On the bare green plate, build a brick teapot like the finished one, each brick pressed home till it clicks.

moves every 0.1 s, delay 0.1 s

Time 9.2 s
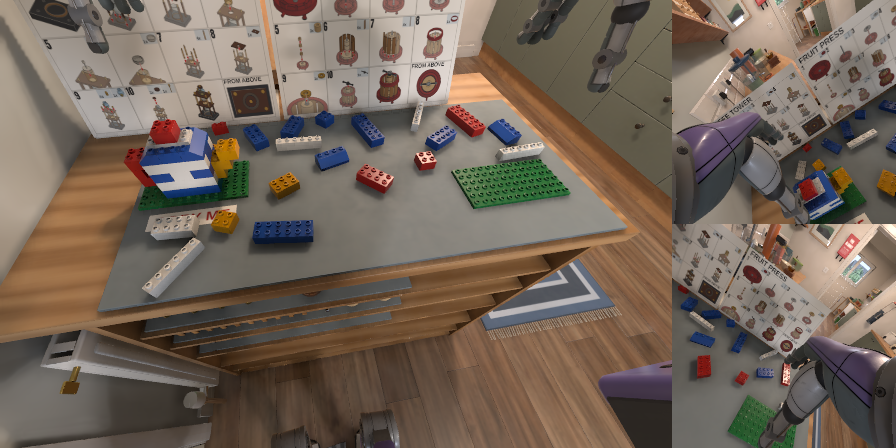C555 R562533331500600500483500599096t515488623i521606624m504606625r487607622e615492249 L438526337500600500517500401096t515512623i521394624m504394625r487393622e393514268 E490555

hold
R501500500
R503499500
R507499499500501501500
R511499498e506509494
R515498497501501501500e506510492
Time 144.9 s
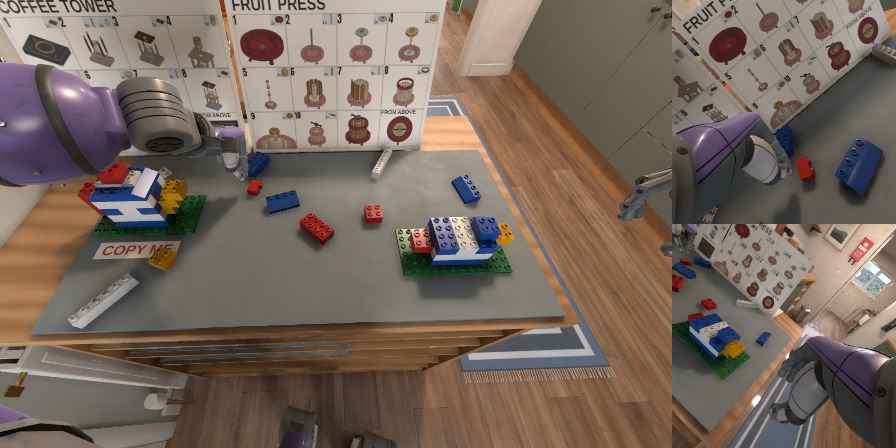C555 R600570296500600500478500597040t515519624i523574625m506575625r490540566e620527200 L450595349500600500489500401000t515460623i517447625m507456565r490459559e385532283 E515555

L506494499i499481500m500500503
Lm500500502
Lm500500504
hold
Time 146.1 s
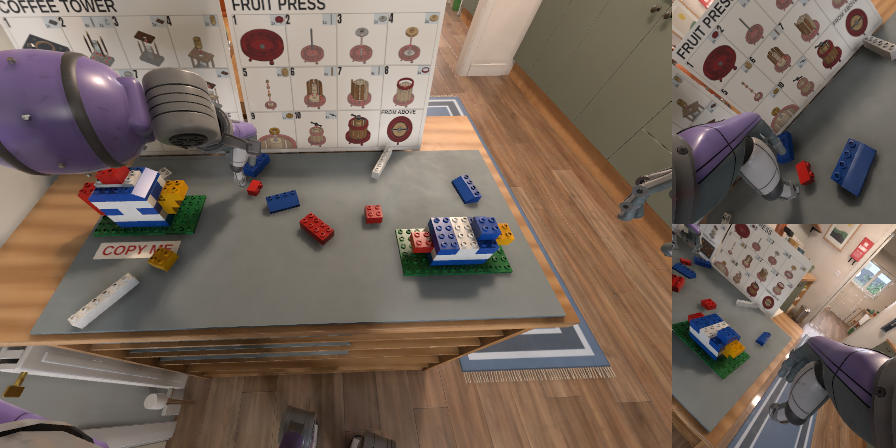C555 R600570296500600500478500597040t515519624i523574625m506575625r490540566e620527200 L454593348482598503485500401027t515483625i515424625m507457574r490460566e390532290 E515555

L510502498504505524500e530500529
L510503497505505523500e532502527
L509504497505504521500
L509504497504504520500
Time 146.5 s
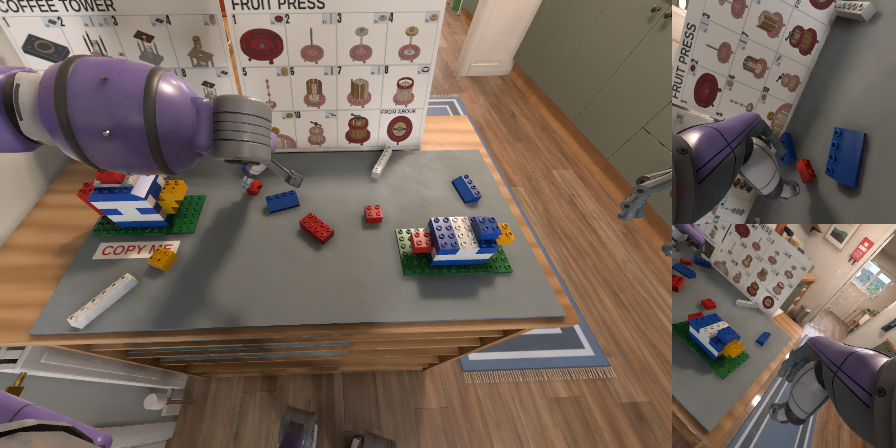C555 R600569296500600500478500597040t515519624i523574625m506575625r490540566e620527200 L457594348453588510479500402027t515483625i515424625m507457574r490460566e402531302 E515555

L506504498503503515500
L504504499502502509500
L501508500
L500510500
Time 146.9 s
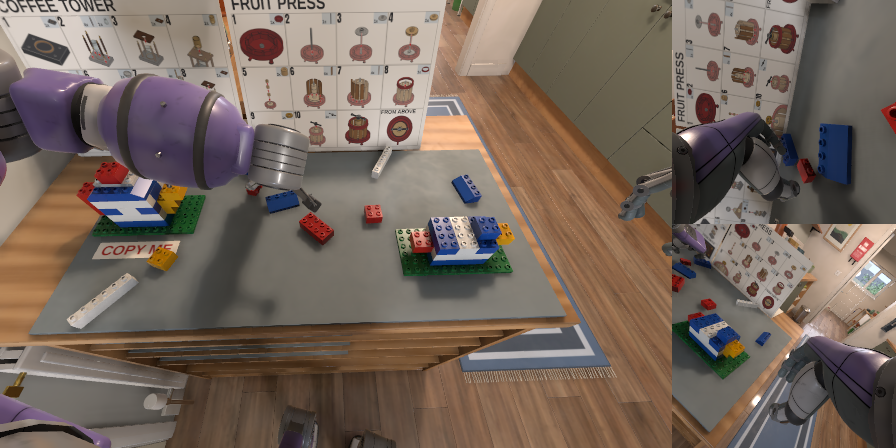C555 R600569296500600500478500597040t515519624i523574625m506575625r490540566e620527200 L459595347435574517474500403027t515483625i515424625m507457574r490460566e412533308 E515555

L500507500
hold
hold
hold
L495508501
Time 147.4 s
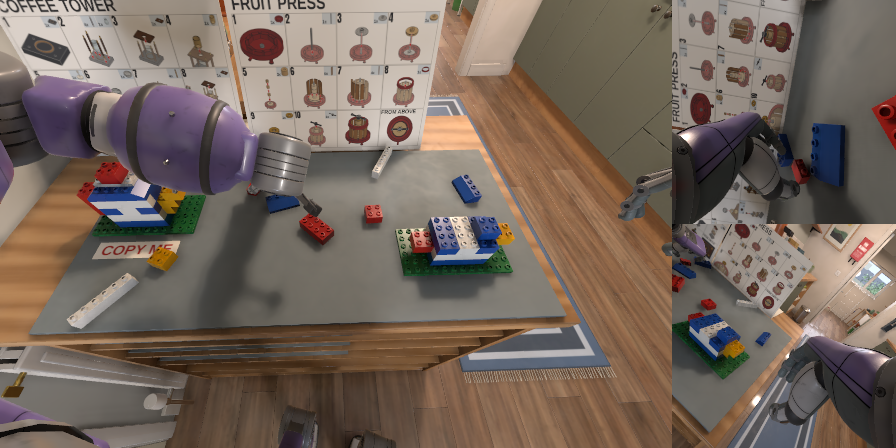C555 R600569296500600500478500597040t515519624i523574625m506575625r490540566e620527200 L459597347435574517474500403027t515483625i515424625m507457574r490460566e413535308 E515555

L491516502
L491516502
L494510501t500496500i500502500
L497505501t500494500i500504500e500499500
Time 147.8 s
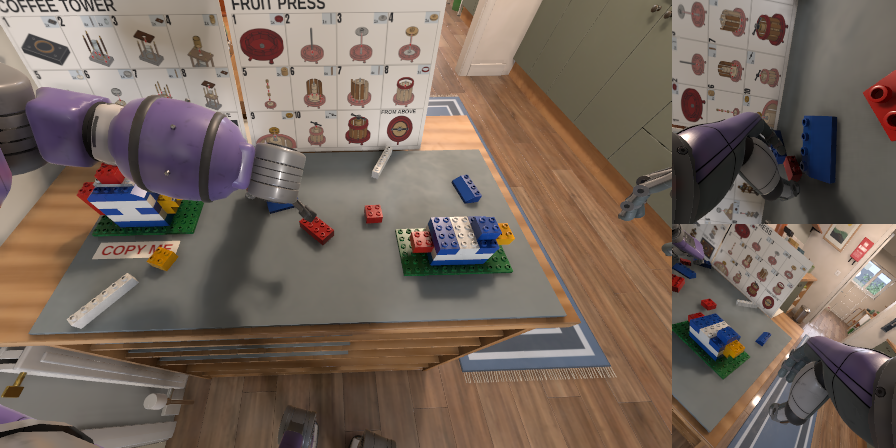C555 R600569296500600500478500597040t515519624i523574625m506575625r490540566e620527200 L456602348435574517474500403027t515483625i515424625m507457574r490460566e411537307 E515555

L499502501t500494500
L500501500t500495500i500504500
Lt500495500i500504500
Lt500496500i500504500
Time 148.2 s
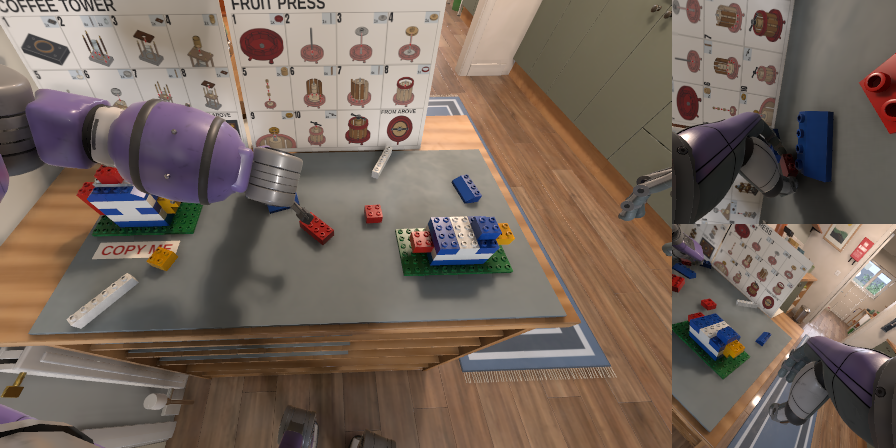C555 R600569296500600500478500597040t515519624i523574625m506575625r490540566e620527200 L455604348435574517474500403019t515476625i515428625m507457574r490460566e411537307 E515555

Lt500495500i500504500
Lt500495499
Lt501487496i501512497m500500498r500500498
Lt502479493i503520494m500500497r500500497
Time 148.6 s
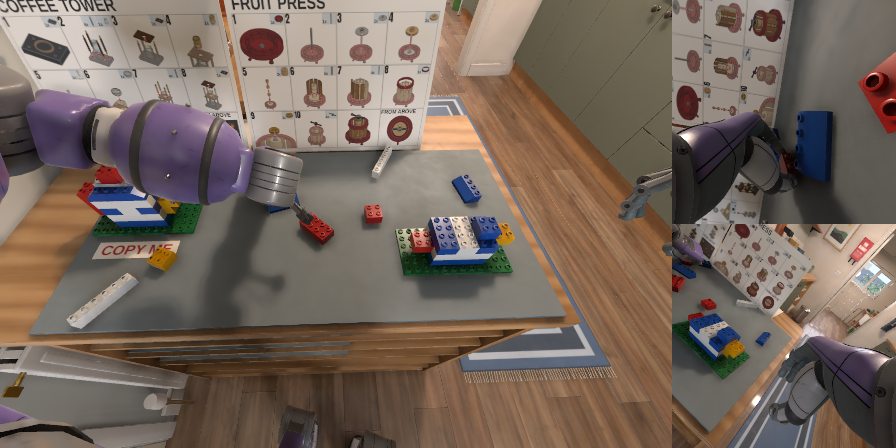C555 R600569296500600500478500597040t515519624i523574625m506575625r490540566e620527200 L455604348435574517474500403015t515473625i515430626m507457574r490460566e411537307 E515555

L500499500t502479493i503522493m500500497
L500492500t502478493i503523493m500500497r500500497
L500485500500499500500m500500497r500500497
L500487500499498498500m500500497
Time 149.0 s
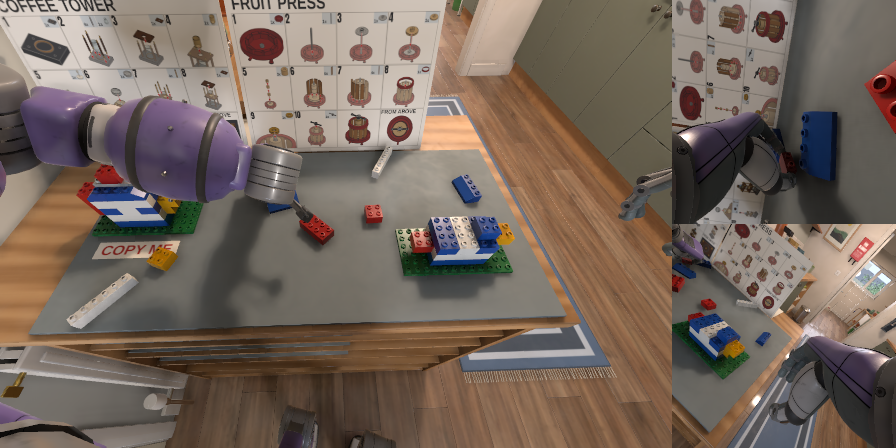C555 R600569296500600500478500597040t515519624i523574625m506575625r490540566e620527200 L455602348435574517475500403013t515472624i515431625m507457570r490459562e411536307 E515555

L499492501498496494500m500500497r500500497
L498495501498493489500
L497496501497490484500m500500497r500499497
L497495501497488481500
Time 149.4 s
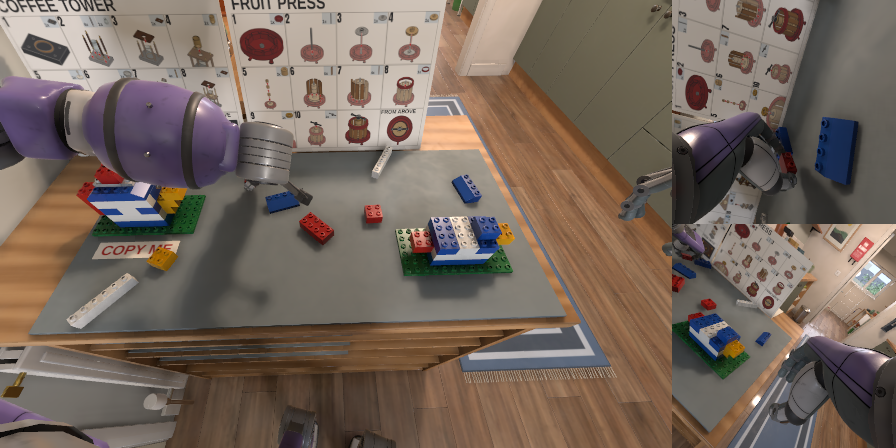C555 R600569296500600500478500597040t515519624i523574625m506575625r490540566e620527200 L455598348444582510483500402013t515472624i515431625m507457567r490459559e408534305 E515555

L497495501498487479500m500500497r500499498e482494487
L496495501500486479500
L496495501501486479500
L496496500501487479500m500499499r500499499
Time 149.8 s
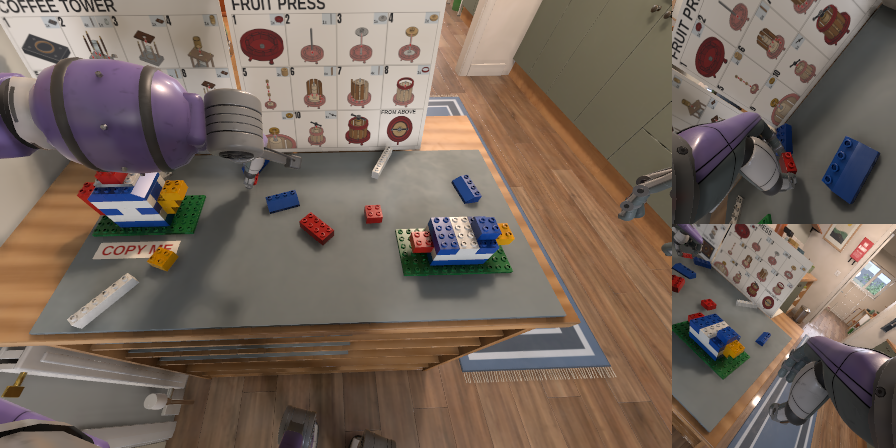C555 R600569296500600500478500597040t515519624i523574625m506575625r490540566e620527200 L455597348471596500503500400013t515472624i515431625m507457564r490458557e400533300 E515555

L496496500502487479500
L496496499503487479500
L496496499505487479500
L497496499506487480500
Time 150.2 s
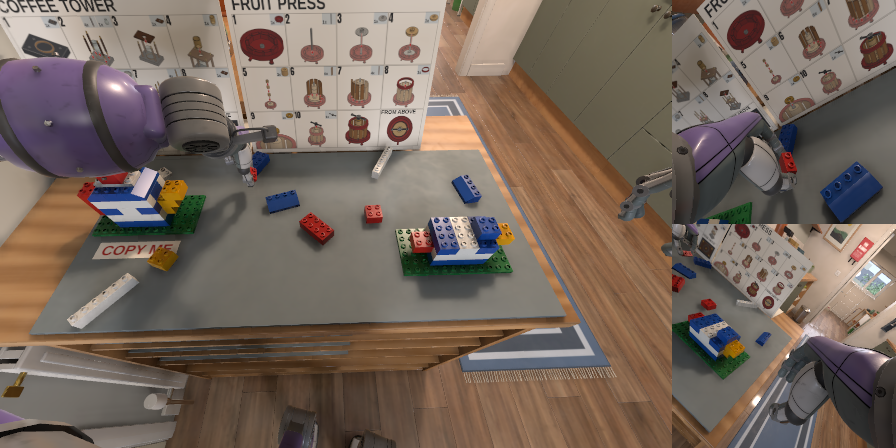C555 R600569296500600500478500597040t515519624i523574625m506575625r490540566e620527200 L454595348503600501523500403013t515472624i515431625m507456563r490457556e392533292 E515555

L497497499506487480500
L497498498507487481500
L496498498509487481500
L497498498510487481500
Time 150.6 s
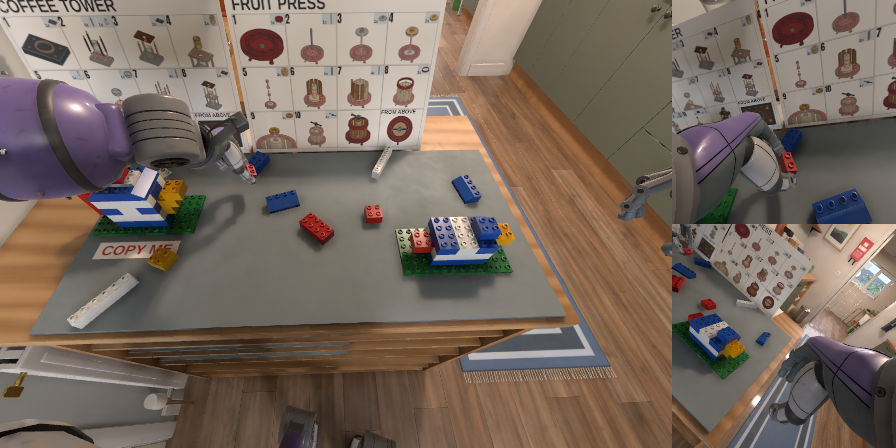C555 R600569296500600500478500597040t515519624i523574625m506575625r490540566e620527200 L454594348531594514542500409013t515472624i515431625m507456563r490457556e385534283 E515555

L498498497510487481500
L498498497511487482500
L498498498512487483500
L499498498511489486500
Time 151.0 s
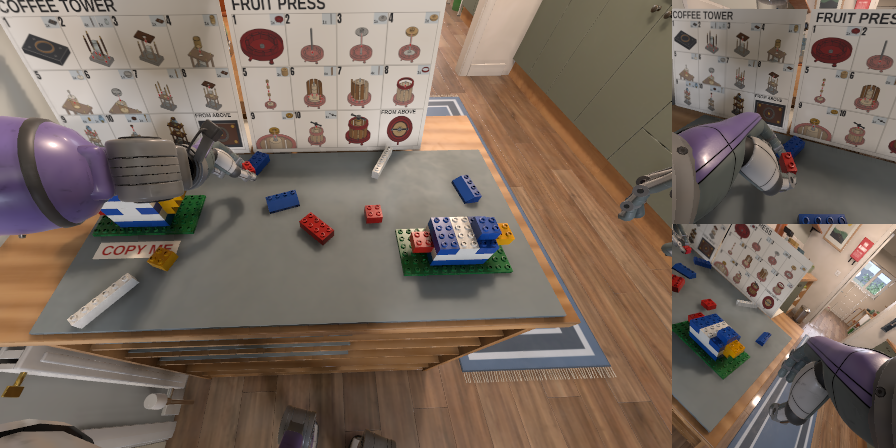C555 R600569296500600500478500597040t515519624i523574625m506575625r490540566e620527200 L454592348550579536559500419013t515472624i515431625m507456563r490457556e381534276 E515555

L499499498508491490500
L499501499505494494500
L500505500
L500514500501499499500
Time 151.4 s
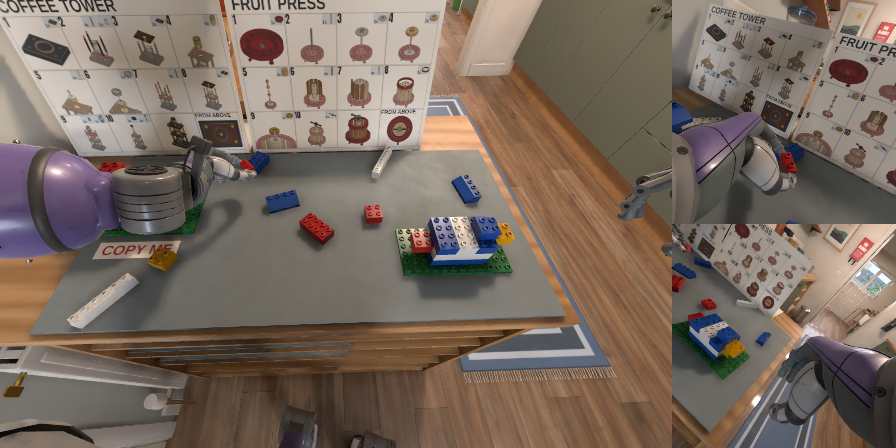C555 R600569296500600500478500597040t515519624i523574625m506575625r490540566e620527200 L453592347555567550567500426013t515472624i515431625m507456563r490457556e380536275 E515555

L500522500
L500525500
L500523500e505506508
L500515500
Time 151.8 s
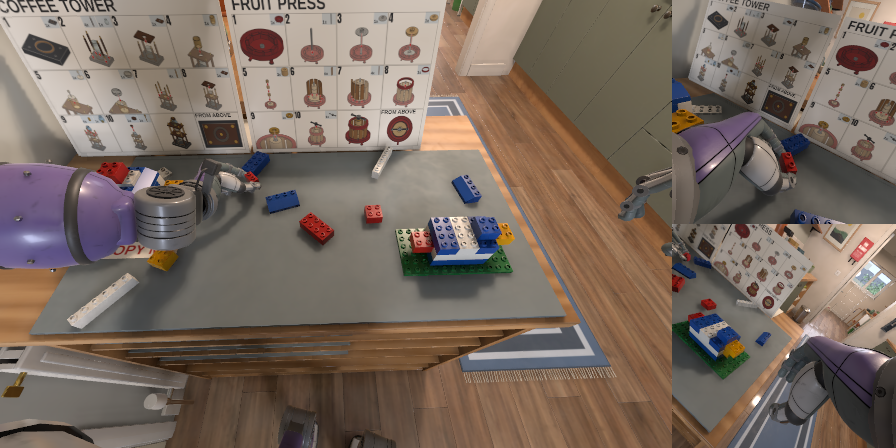C555 R600569296500600500478500597040t515519624i523574625m506575625r490540566e620527200 L453601347555566551568500426013t515472624i515431625m507456563r490457556e382539277 E515555

L500507501t501484495i502517495m500499500
Lt500494499i501506499m500499500
Lt500501500i500499500m500501500
L500499500t500501500i500499500m500501500
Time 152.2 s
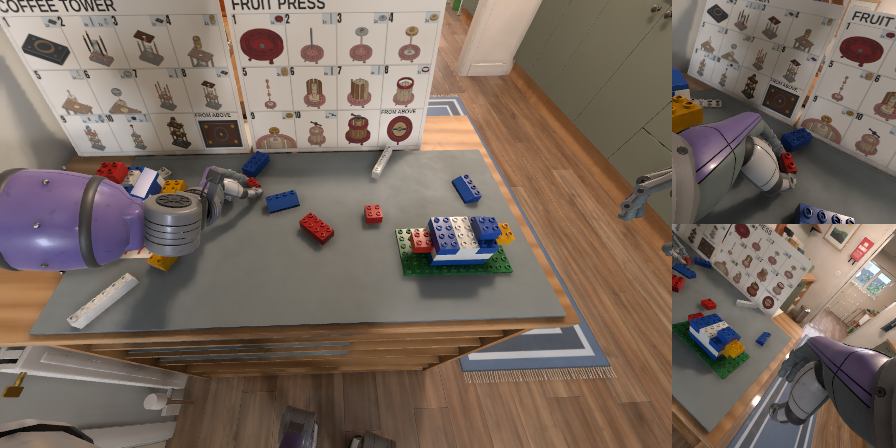C555 R600569296500600500478500597040t515519624i523574625m506575625r490540566e620527200 L453604348555566551568500426015t515473624i515431625m507455563r490457556e383540279 E515555

Lt500501500i500498500
Lt500502500i500498500
Lt500507500i500495500m500500502r500501502
Lt500508500i500494500m500500506r500501505
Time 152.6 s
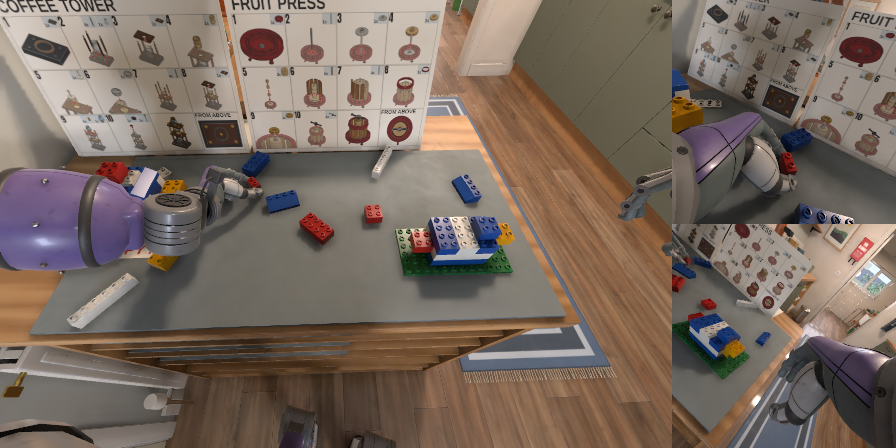C555 R600569296500600500478500597040t515519624i523574625m506575625r490540566e620527200 L453604348555566551568500426018t515475624i515428625m507456563r490457556e383540279 E515555

L499499499i500497500m500501507r500501505
L497493497m500501507r500501506
L494485494m499500505r500501505
L494478493m499499504r500501504
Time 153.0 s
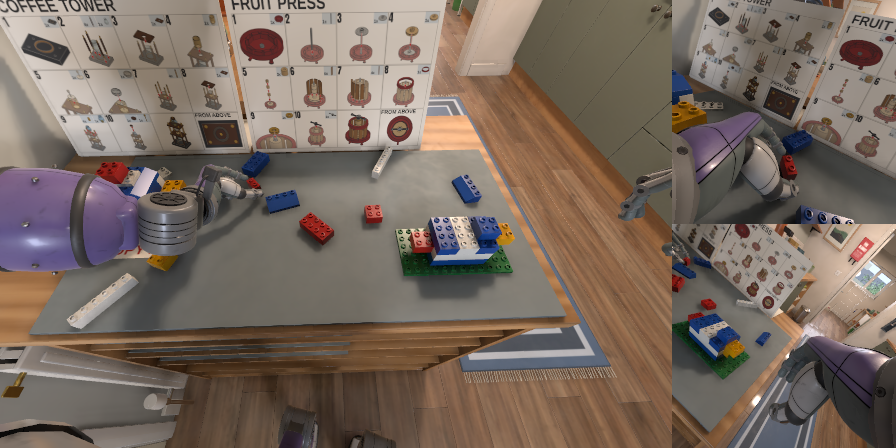C555 R600569296500600500478500597040t515519624i523574625m506575625r490540566e620527200 L452601347555566551568500427027t515482624i515424625m507457571r490459562e382539277 E515555

L494475494
L496483497m500500501r500500501
L499494500r500500501
hold
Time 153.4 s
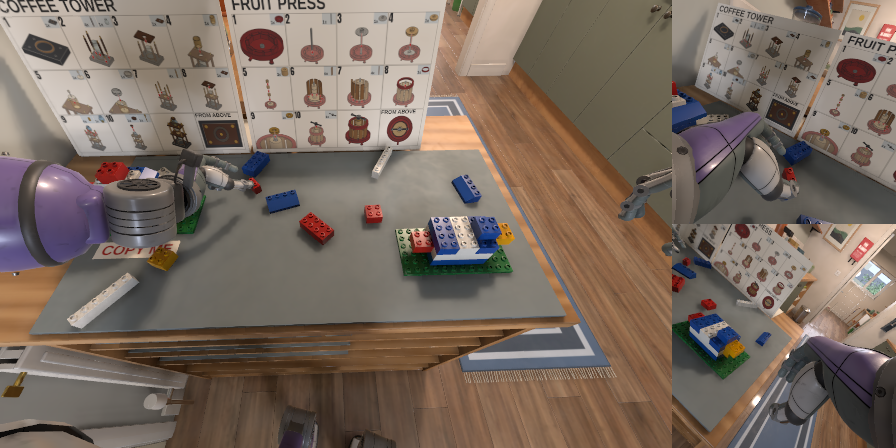C555 R600569296500600500478500597040t515519624i523574625m506575625r490540566e620527200 L450593345555566551568500427027t515482624i515424625m506456574r490460565e379535272 E515555

hold
hold
L500490499t500499500
L500482500499500501500t500494499i500505499r500500499
L501488501496500503500t500499500i500502500r499500500
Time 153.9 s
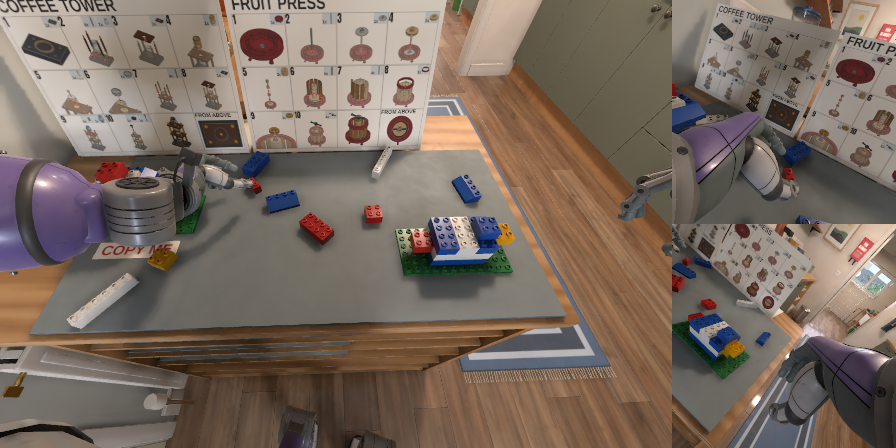C555 R600569296500600500478500597040t515519624i523574625m506575625r490540566e620527200 L451592345555566551568500426027t515482624i515424625m506457574r490460566e379534271 E515555

L503498502494501507500t500494499i500506499r500500499
L504502505490501511500t500502500i500499500r500500501
L504502507486500515500
L506501506484501517500
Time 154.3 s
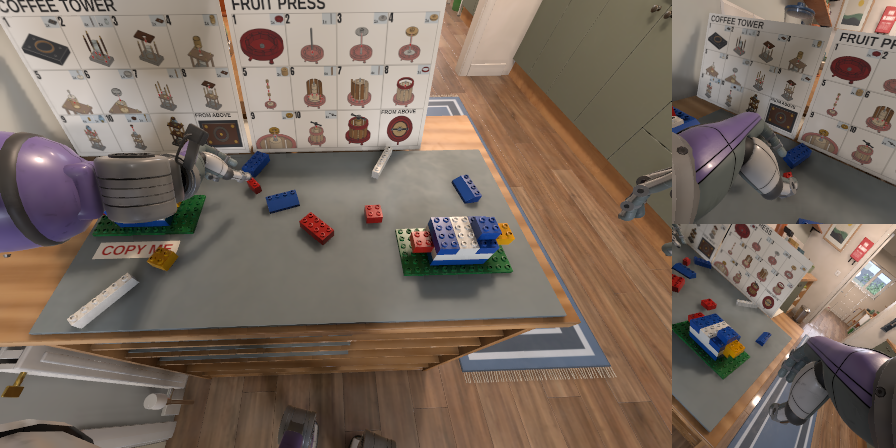C555 R600569296500600500478500597040t515519624i523574625m506575625r490540566e620527200 L451589345548576543567500426021t515478624i515428625m506457574r490460565e380534274 E515555

L506502506483501519500
L506503506483501519500e526500536
L507503506484501518500e528498535
L507502506484501517500e530498533
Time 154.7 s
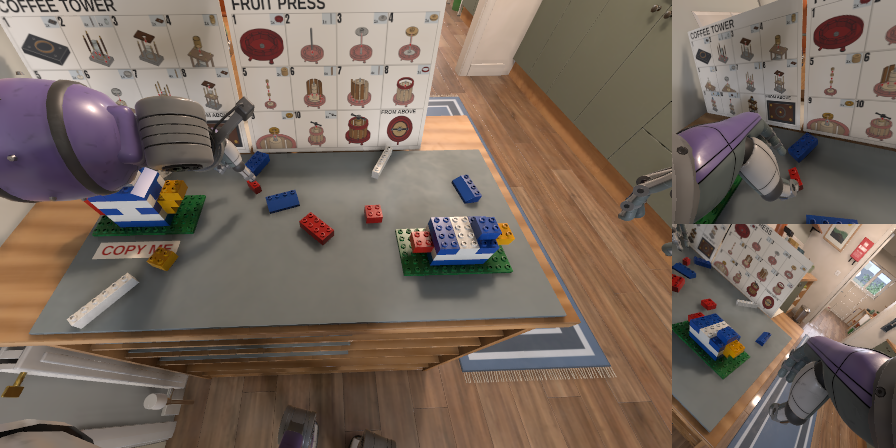C555 R600569296500600500478500597040t515519624i523574625m506575625r490540566e620527200 L453591347525594522567500425025t515481624i515426625m506457574r490460566e389535288 E515555

L505503505486501516500e528499528
L504503504490500512500
L502504503494500507500
L501507501
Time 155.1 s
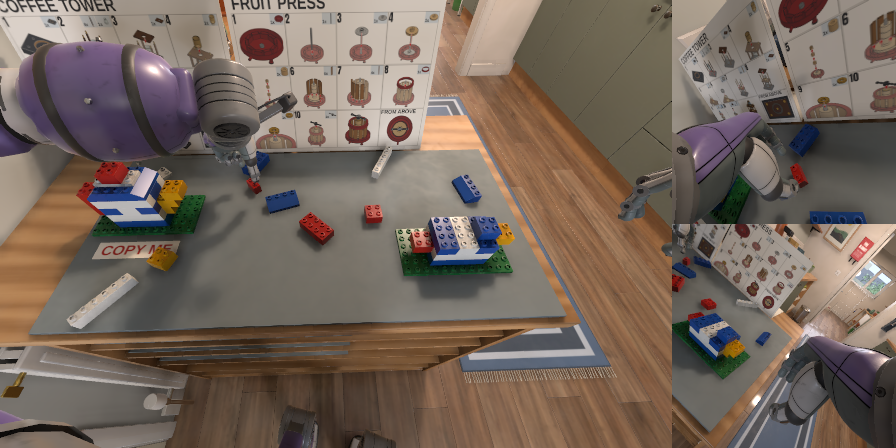C555 R600569296500600500478500597040t515519624i523574625m506575625r490540566e620527200 L454592349503600502566499425025t515481624i515426625m506457574r490460566e400534300 E515555

L500510500
L500508500
hold
hold
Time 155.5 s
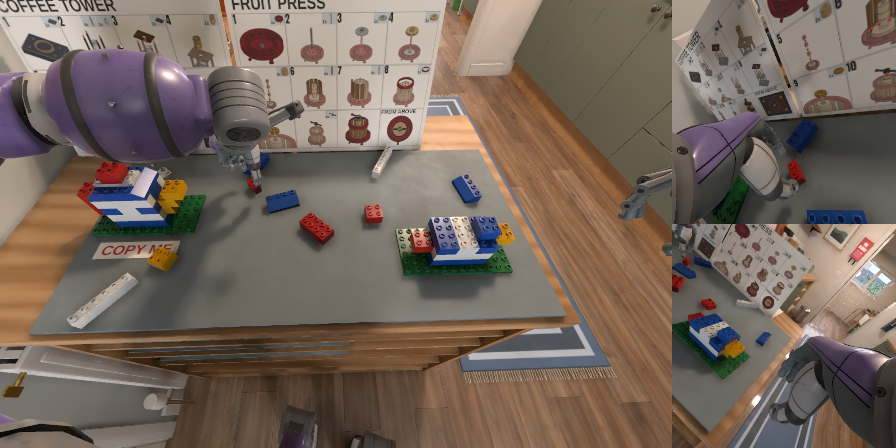C555 R600569296500600500478500597040t515519624i523574625m506575625r490540566e620527200 L454596349500600499566499425025t515481624i515426625m506457574r490460566e402536301 E515555

hold
hold
L500508500
L499516500501499501500t500498500i500501500
L499518500t500496500i500503500
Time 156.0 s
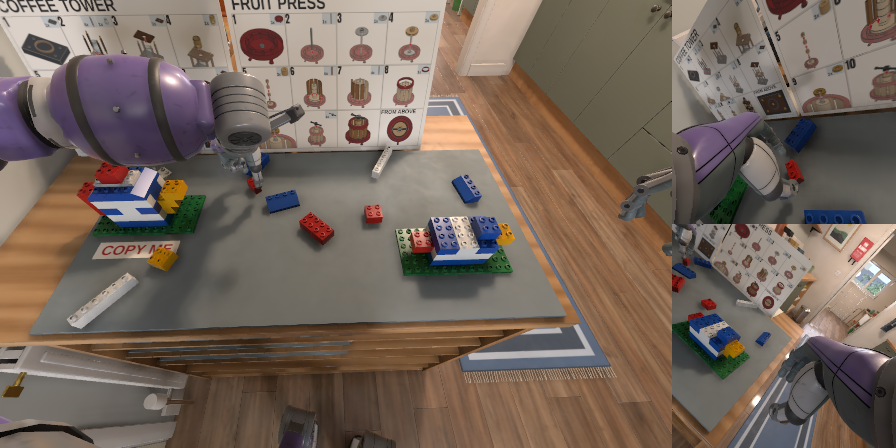C555 R600569296500600500478500597040t515519624i523574625m506575625r490540566e620527200 L454598349500600500566500425025t515481624i515426625m506457574r490460566e402536301 E515555

L500514500
L501508500t500496500i500503500
Li500503500
L500500500t500497500i500503500
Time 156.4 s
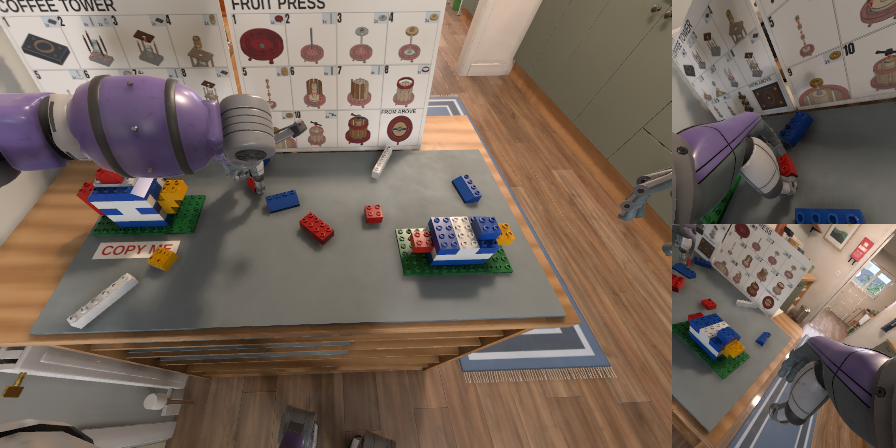C555 R600569296500600500478500597040t515519624i523574625m506575625r490540566e620527200 L454603349499600500566501425019t515476624i515429625m506457574r490460566e403539301 E515555

Lt500497500i500503500
Li500503500
Lt500499500i500501500
Lt501492498i501508498m500500499r500500498
Lt501485496i501515496m500500497r500500497
L500499500t501483495i502517495
L500492500t501483496m500500497r500500497
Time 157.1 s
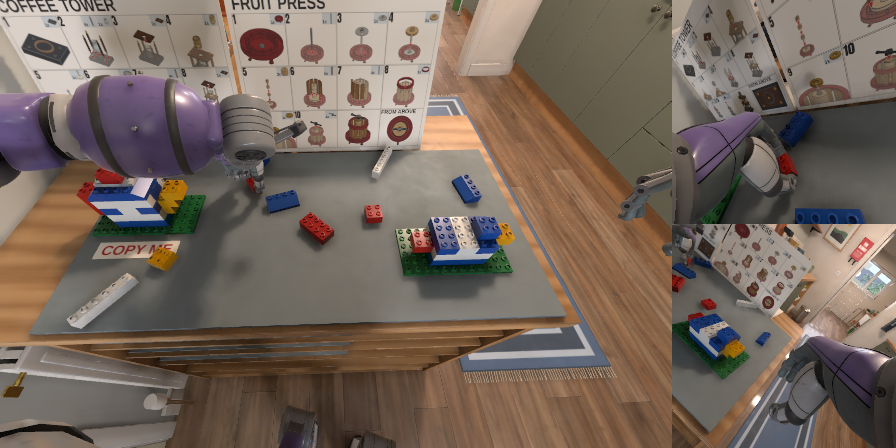C555 R600569296500600500478500597040t515519624i523574625m506575625r490540566e620527200 L454603349499600500566501425014t515473624i516431625m506457573r490460565e403539301 E515555

L502484499i502517496m500500497r500500497
L510482495500503500500m500500497
L521484490500506500500m500500497r500500497e508493507
L536485483500509500500e517494513
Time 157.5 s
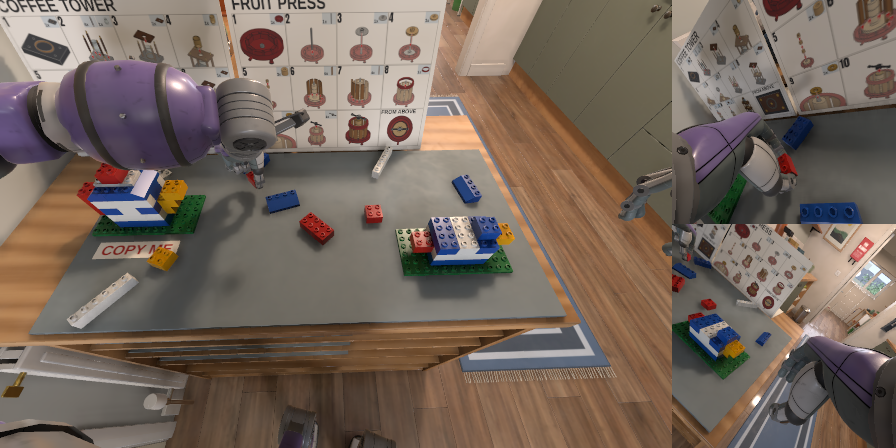C555 R600569296500600500478500597040t515519624i523574625m506575625r490540566e620527200 L457597347499600500564501423014t515473624i515432625m506457568r490460561e403538302 E515555

L547485477499511500500i503517495m500500497r500499497e525498517
L554486474499513500500e533499520
L555486473500514500500m500500497r500499498e537497520
L556486472500515499500e544484520
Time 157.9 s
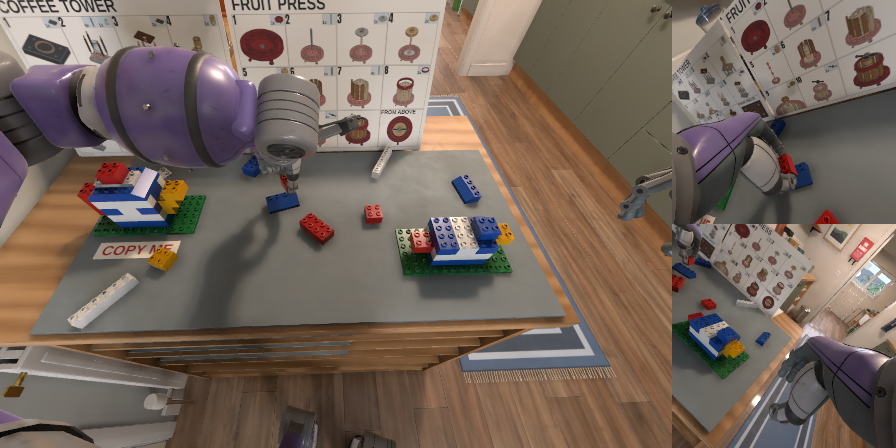C555 R600570296500600500478500597040t515519624i523574625m506575625r490540566e620527200 L478591337500600500549500413014t515473624i516432625m506457565r490459558e414536309 E515555

L557487472499515499500e551467519
L556489473499514500500m500498499r500499499e555460515
L556491473499514500500e555470510
L555494473499514500500e554488505
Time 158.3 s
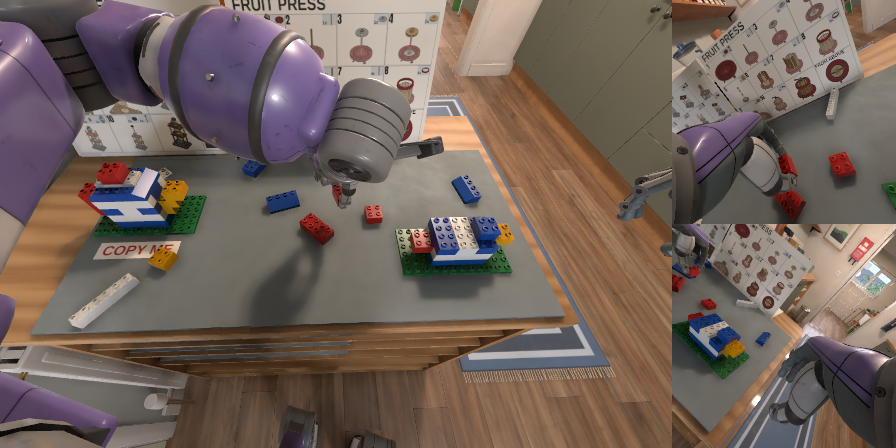C555 R600570296500600500478500597040t515519624i523574625m506575625r490540566e620527200 L503585325500600500529500404014t515473624i516432625m506455563r490458556e435525317 E515555

L556496472500514500500e553495502
L553497474500513499500
L547499477499512499500
L534501483499509499500
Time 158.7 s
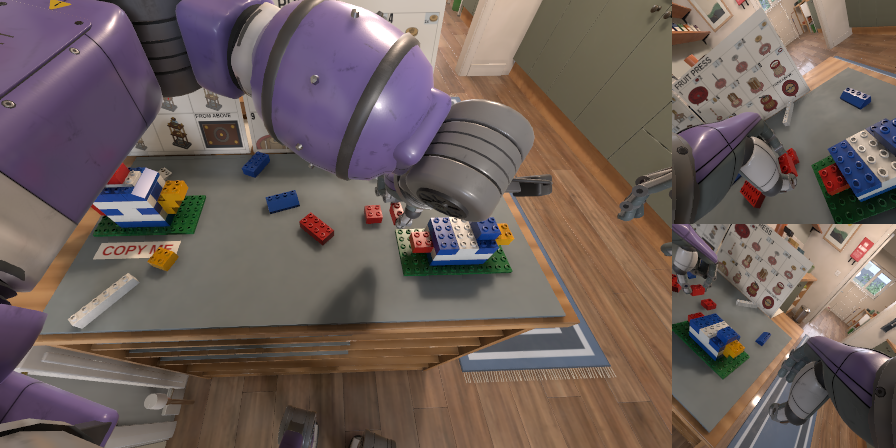C555 R600570296500600500478500597040t515519624i523574625m506575625r490540566e620527200 L526584313500600500509500400015t515473624i516432625m506455563r490457556e458521317 E515555

L519502491500505499500
L508505496
L502508499
L500507500
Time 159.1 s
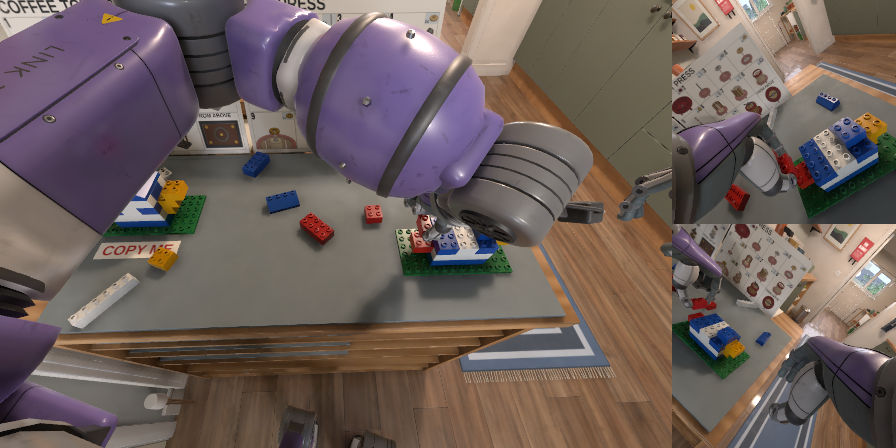C555 R600570296500600500478500597040t515519624i523574625m506575625r490540566e620527200 L534585309500600500502500400015t515473624i516432625m506455563r490457556e468523316 E515555

hold
hold
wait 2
L499505500501500500500
L499510499e502501500
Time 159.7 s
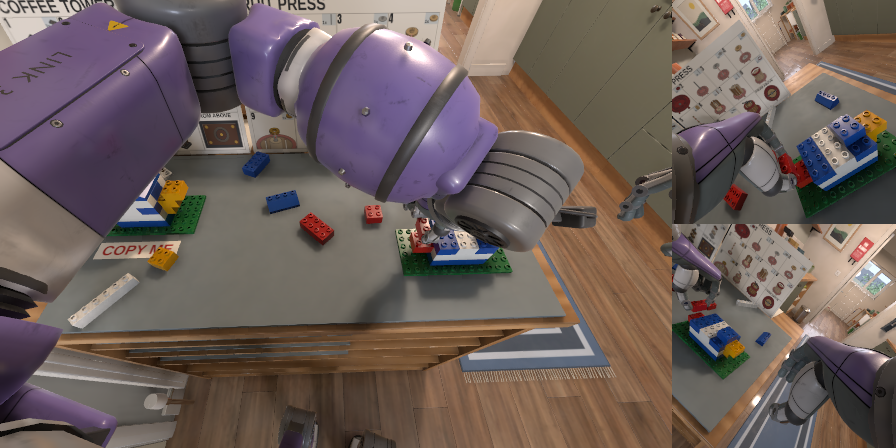C555 R600570296500600500478500597040t515519624i523574625m506575625r490540566e620527200 L534587309500600499502499400015t515473624i516432625m506455563r490457556e468524316 E515555

L500510499
L500507500
L500506500
L500505500
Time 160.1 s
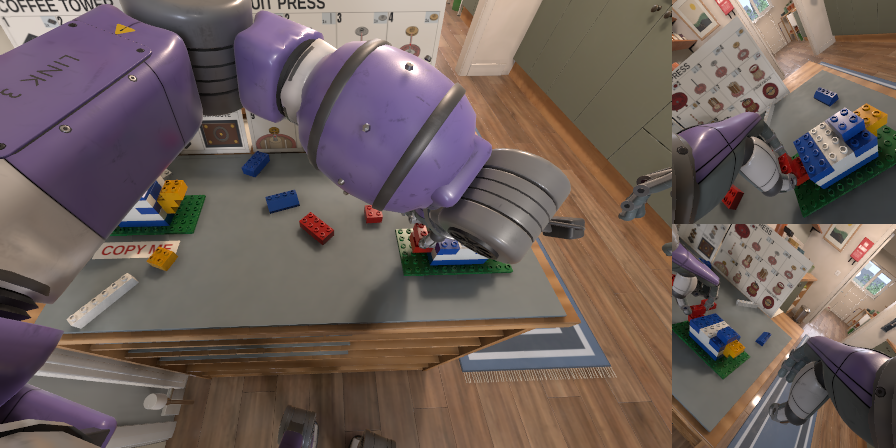C555 R600569296500600500478500597040t515519624i523574625m506575625r490540566e620527200 L534590309500600500502500400015t515473624i516432625m506455563r490457556e468525316 E515555

hold
hold
hold
L500503500
L500505500t503483495i502516495r500499499
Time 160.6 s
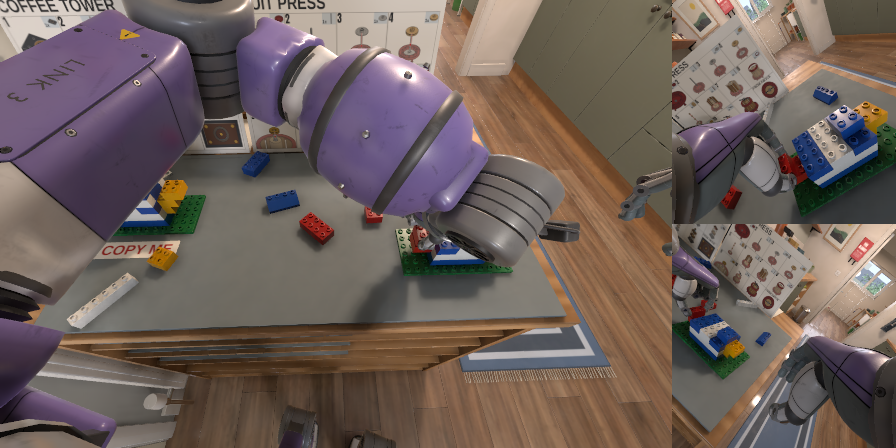C555 R600569296500600500478500597040t515519624i523574625m506575625r490540566e620527200 L534591309500600500502500400015t515473624i516432625m506455563r490457556e469525316 E515555

L500507500
L500507500
hold
hold
L500502500t502487497i501512497
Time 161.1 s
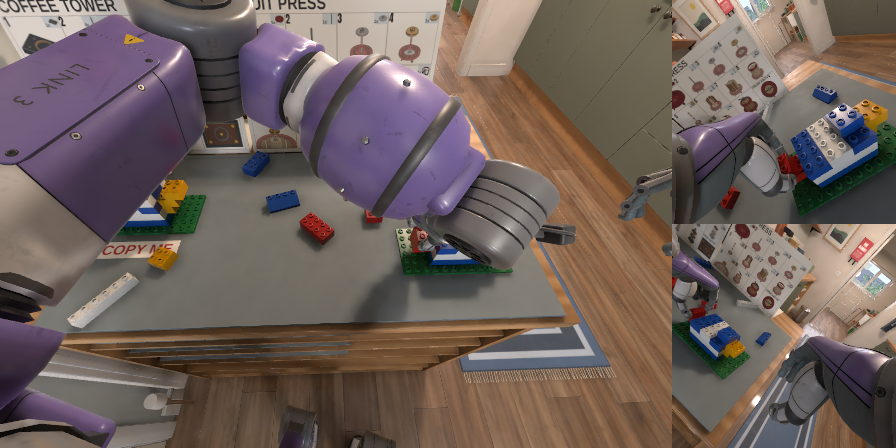C555 R600569296500600500478500597040t515519624i523574625m506575625r490540566e620527200 L534592309501600501502501400015t515473624i516432625m506455563r490457555e469526316 E515555

L500500500t500496499i500504499
L500500500t500501500i500499500
Lt500501500
Lt500501500i500498500
L500500500t500502500i500498500
Lt500504500i500496500
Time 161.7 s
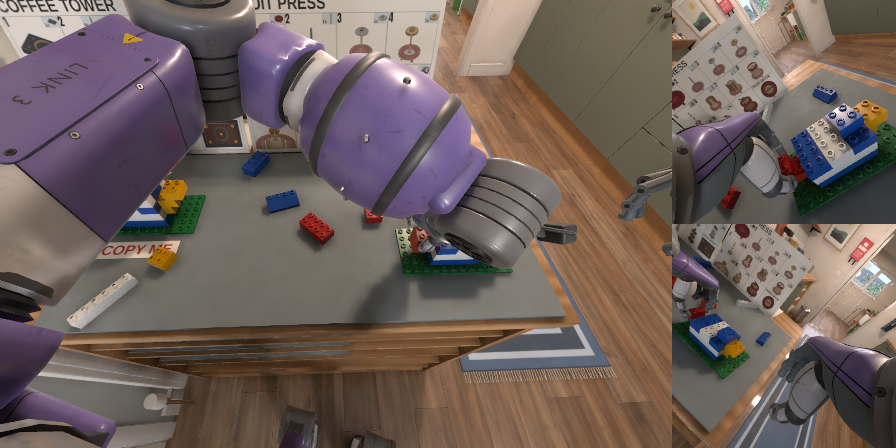C555 R600569296500600500478500597040t515519624i523574625m506575625r490540566e620527200 L534592309500600500502500400018t515475624i515430625m506455563r490457555e469526316 E515555

Li500498500
L500499500t500504500i500498500m500501505r500502504
L500497500m500501506r500501505
L500488500i500499500m500500506r500501505
